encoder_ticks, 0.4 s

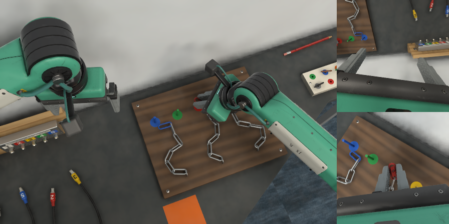R joints 76 57 -79 97 -86 58 -22, 662 -263 42, 29 46 -84, 85 -53 0, 15. L joints 97 14 -73 86 -84 109 -106, 578 -7 246, 0 0 -100, 0 100 0, 110. Torso joints 536. Camera 327 -156 848, 36 -2 -93, -6 -100 0
2912,2697,1145,3151,1067,2713,1794,15,3155,2202,1218,3024,1091,3289,845,110,536

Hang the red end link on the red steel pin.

2975,2605,1079,3094,997,2897,1867,12,3155,2202,1218,3024,1091,3289,845,110,536
